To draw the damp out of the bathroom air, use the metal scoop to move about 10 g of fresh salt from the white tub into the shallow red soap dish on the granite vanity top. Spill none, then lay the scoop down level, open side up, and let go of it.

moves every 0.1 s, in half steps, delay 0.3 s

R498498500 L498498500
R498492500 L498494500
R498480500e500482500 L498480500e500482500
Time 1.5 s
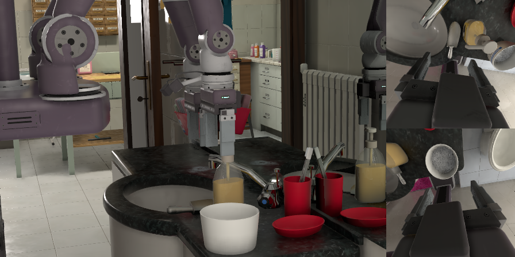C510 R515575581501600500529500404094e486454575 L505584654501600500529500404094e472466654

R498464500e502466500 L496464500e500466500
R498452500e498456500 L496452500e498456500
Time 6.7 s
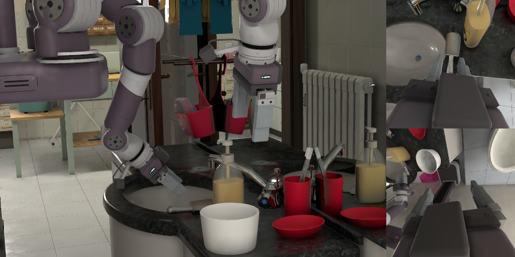C510 R527556538493596526528527408094e494445541 L492613646565568534526522406038e471509613

R498498502 L488538504498500502500
L492534506
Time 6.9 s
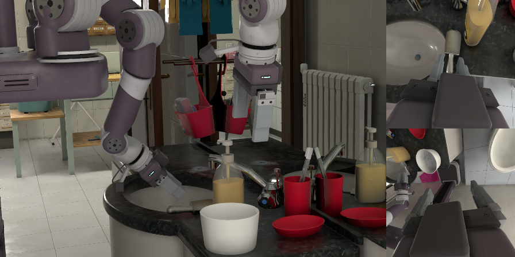C510 R527556538492596526528528408094e494445540 L491616646564568535527523406034e471512612

L494528506
L494524506
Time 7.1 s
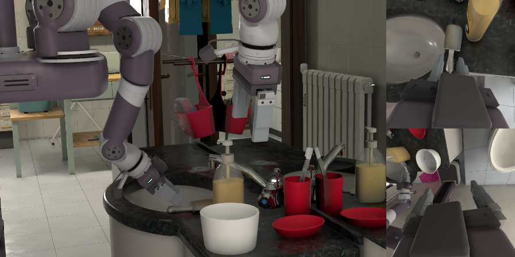C510 R527556538493596526528528408094e494445540 L489620646564569535527523406034e470516612

L494516504500500500500
hold
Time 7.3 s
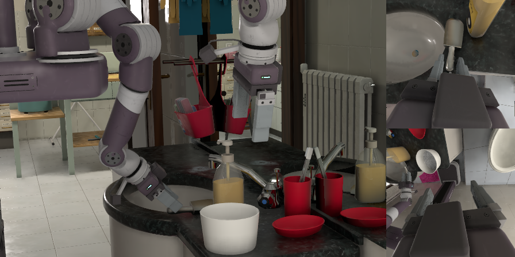C510 R527556538493596527528528408094e494445540 L489624646563569535527523406034e469520613

L498500502
hold
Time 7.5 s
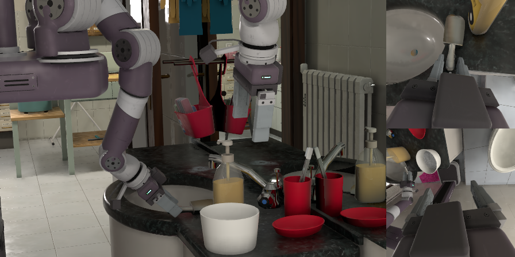C510 R527556539492596526528528408094e494445540 L488627647563569535527523406034e469522613

L498500502500500502467
hold
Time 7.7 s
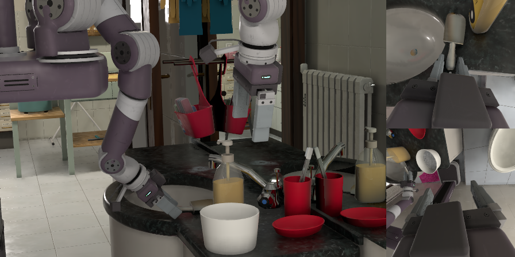C510 R527556538493596526528528408094e494445540 L488628647563569535527523406033e468523613

hold
hold
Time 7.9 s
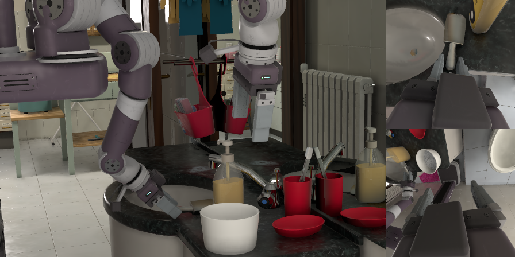C510 R527556538493596527528528408094e494445540 L488628647563569535527523406033e468523614

hold
hold
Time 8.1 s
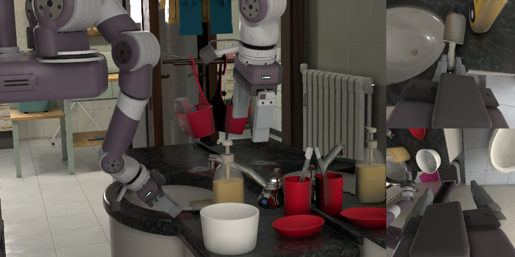C510 R527556538493596527528528408094e494445540 L488628647563570535527523406022e469523614

L496488502498500504500
L492474504498500508500
L488464508496498512500
L486458510494500514500
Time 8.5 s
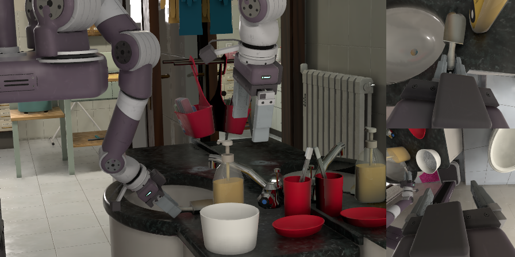C510 R527556538493596527528528408094e494445540 L488628647562570535526523406022e469523614

L482454507487506516500e541442531
Re502498498 L478456505479510517500e544440556
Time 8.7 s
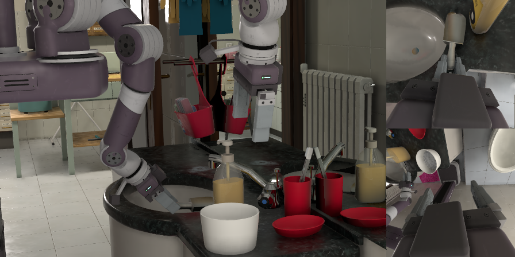C510 R527556538492596527528528408094e494445540 L487625647559573534525523406022e470519614

L478458505475514517500
L474460505473514517500
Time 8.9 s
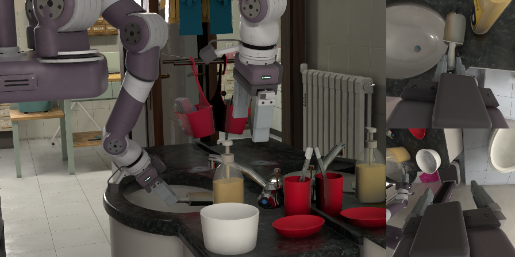C510 R527556538492596527528528408094e494445540 L486620648555578530523521405022e473513616

L474460505475512517500
L478458507477512517500
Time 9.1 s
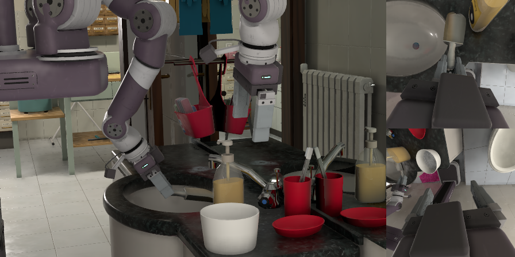C510 R527556538493596527528528408094e494445540 L483615648551584521517514403022e478506622

L480458505485510518500
L482458501491508518500
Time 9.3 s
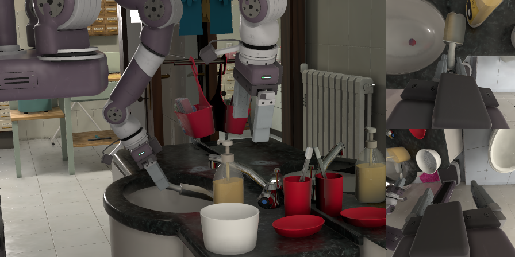C510 R527556539492596527528528408094e494445540 L481611649546588510511505401022e482500632

L488458486495510518500
L495456470499512520500
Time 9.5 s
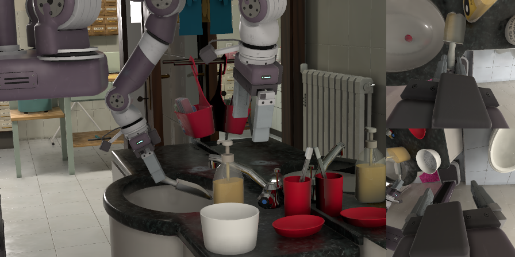C510 R527556539492596527528528408094e494445540 L478606650540592501507499400022e485493643

L504456454501516520500
L508456444501518520500
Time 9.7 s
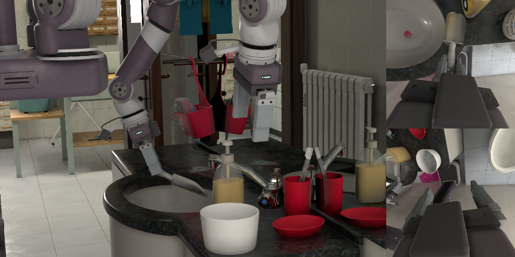C510 R527556539492596527528528408094e494445540 L477602650533594498504497400022e485486648

L510458440503518520500
L510458438503516518500
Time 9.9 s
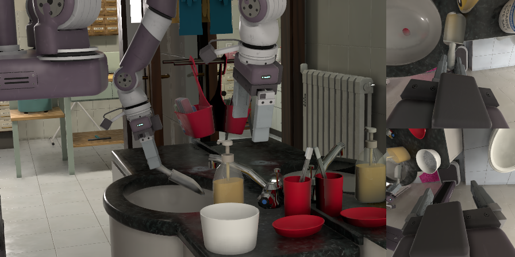C510 R527556539492596526528528408094e494445540 L477597645525597497499497400022e485478645

L512458438503516518500
L514460438505518518500
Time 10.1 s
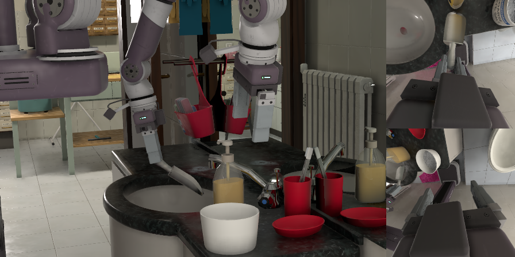C510 R527556538492596527528528408094e494445540 L478592639517598496492498400022e482470639

L518464439505518516500
L524464437506518514500
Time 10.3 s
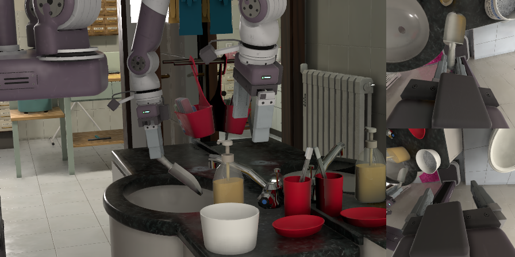C510 R527556538492596526528528408094e494445540 L479588632510599497486499401022e479463633

L534470441506520512500
L544478443504522510500
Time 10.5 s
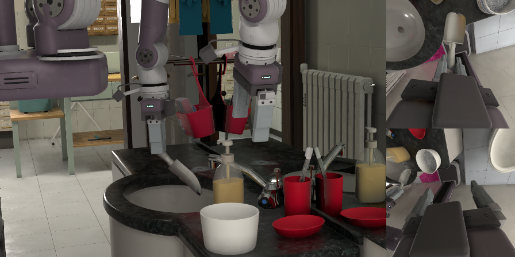C510 R527556538492596526528527408094e494445540 L480584625502600499480500402022e476458628

L550486448502524508500
L554488450502524506500
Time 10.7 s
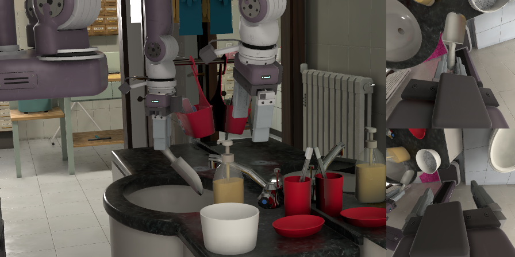C510 R527556538492596526528527408094e494445540 L483580618497600502473501404022e473455625

L547490458500520504500
L541492465500518504500
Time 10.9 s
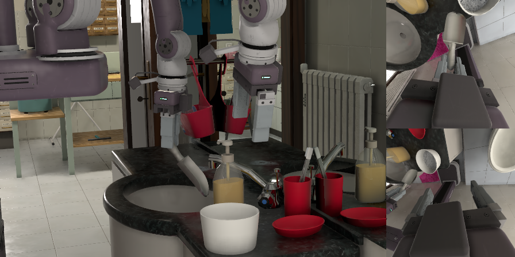C510 R527556538493596526528527408094e494445540 L489578612493600504465501407022e472455622

L529494473500514502500
L519496483500508500500
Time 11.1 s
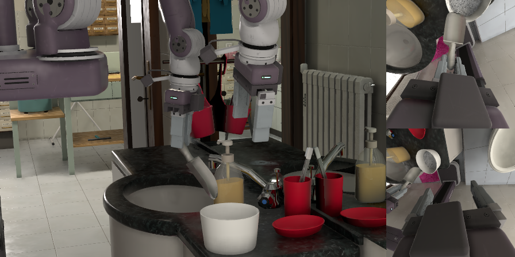C510 R527556538493596526528527408094e494445540 L495577607490599506456501410022e473457620

L508496492
hold
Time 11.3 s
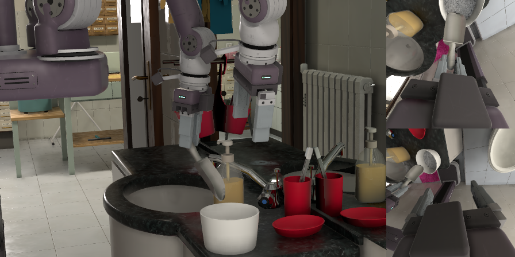C510 R527556538493596526528527408094e494445540 L499576603489599507451500413022e474459618

hold
hold
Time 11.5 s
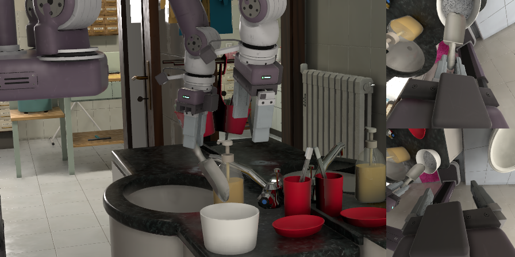C510 R527556538493596526528528408094e494445540 L501576602489599507449500414022e475461617

L504518500502500506500
L510536498506500514500
L514554496509500516500
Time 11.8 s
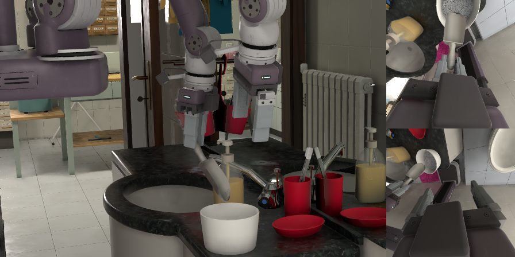C510 R527556538493596526528528408094e494445540 L501576601489599507449500414022e475461617

L514562496510500514500
L506560498506500510500
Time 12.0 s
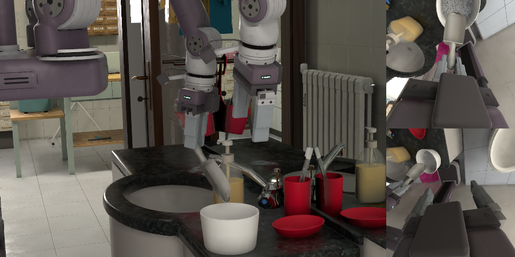C510 R527556539493596526528527408094e494445540 L501577601487599508449500414022e476463617

L502550498
L504538496
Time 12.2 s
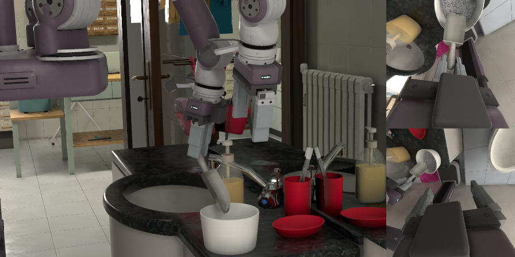C510 R527556538493596526528527408094e494445540 L503583601480597511449500414022e479472615

L512526492
L522514487498500496500
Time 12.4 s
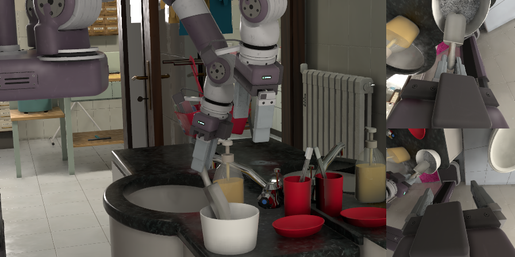C510 R527556538492596526528528408094e494445540 L505590600475596514449499414022e481481614

L531506483496500494500
L531498483494500492500
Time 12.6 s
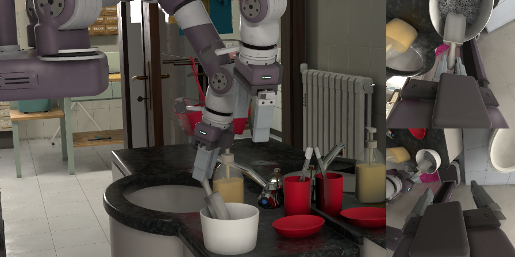C510 R527556538493596526528528408094e494445540 L505595600475596514449499414022e482486614

L525488485494500488500
L508468494494500488500
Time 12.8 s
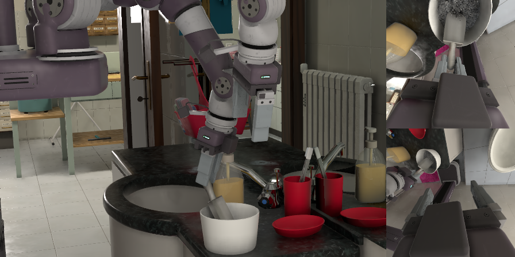C510 R527556539493596526528527408094e494445540 L508597598476596514449500414022e482490614

L490454506492500490500
L478464513489500484500
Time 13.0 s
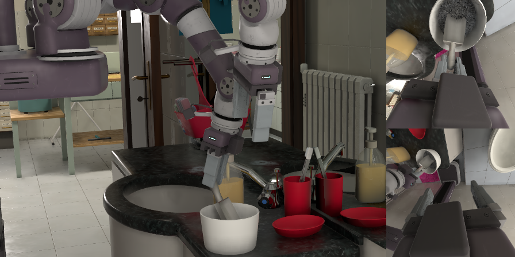C510 R527556538493596526528528408094e494445540 L511597596478597512449499414022e482492614

L469482517487500476500
L467494519485500473500
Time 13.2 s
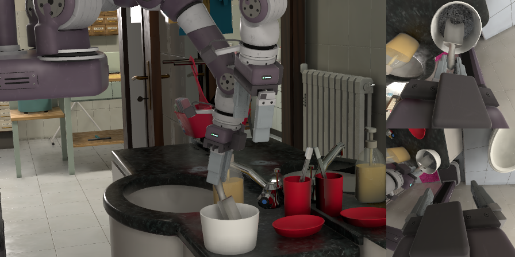C510 R527556538492596527528528408094e494445540 L513594595482598510449500414022e482487614

L471498517483500473500
L475500517485500473500
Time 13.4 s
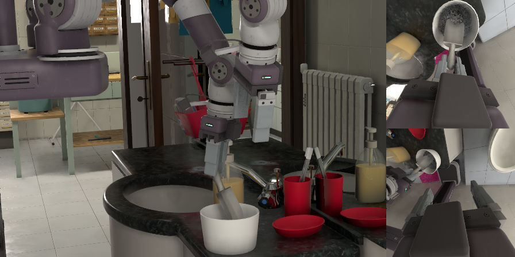C510 R527556538492596527528528408094e494445540 L511590596489599506449499414022e481478615

L475502517485500473500
Re502502500 L476504511483500473500e484496509
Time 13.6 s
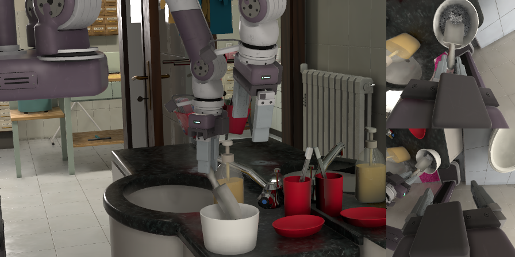C510 R527556538492596527528528408094e494445540 L508590598499600500449500414022e478472616

Re504502500 L478506511483500473500e484508511
L480506511483500471500
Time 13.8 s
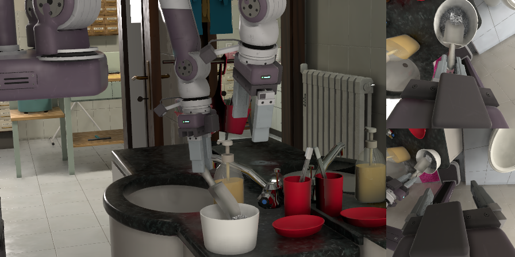C510 R527556538492596527528528408094e494445540 L505590600510599494449500414022e477469617

L484506511483500471500
L484510509483500473500
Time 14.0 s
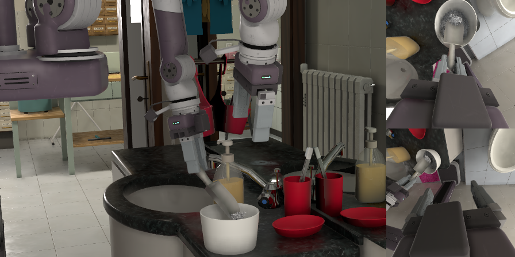C510 R527556538492596527528528408094e494445540 L503591601520597488449500414022e475468618

L486510508485500475500
L488510508487500476500
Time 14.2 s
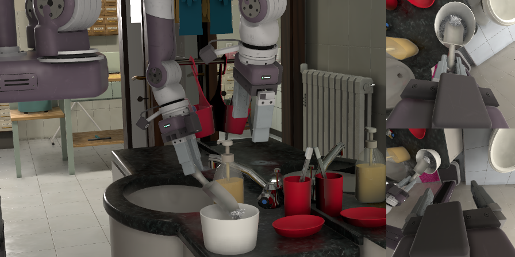C510 R527556538492596527528528408094e494445540 L501592603530594482449500414022e474469619

L490510506487500478500
L492510504487500478500
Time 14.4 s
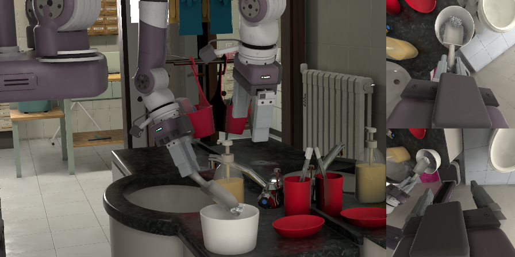C510 R527556538493596527528528408094e494445540 L499593604540589476449499414022e474473619

L492512506487500478500
L492512506487500478500
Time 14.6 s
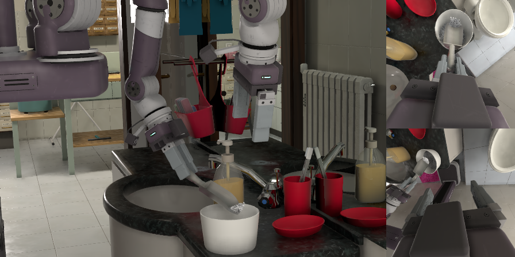C510 R527556538492596527528528408094e494445540 L498594604547583472449500414022e474478619

L494510504487500478500
L496510502487500480500
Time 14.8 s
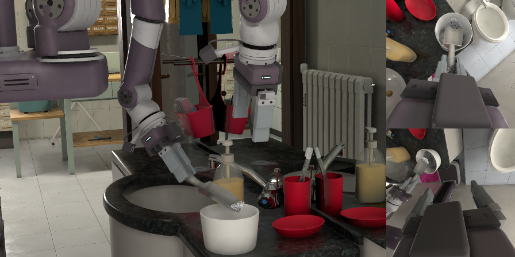C510 R527556538492596527528528408094e494445540 L497596605554578467449500414022e474483619

L496512500487500480500
L498512502487500478500
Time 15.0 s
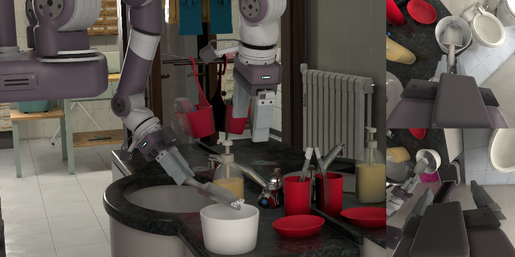C510 R527556538493596527528528408094e494445540 L497597605560571464449500414022e474489619

L498510502487500478500
L500510500487500480500
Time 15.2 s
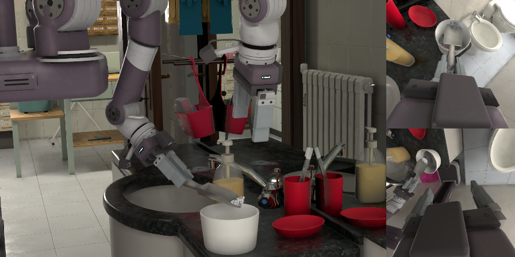C510 R527556538493596526528528408094e494445540 L496599605566564461449500414022e474496619

L500510498487500480500
L500508500491500482500
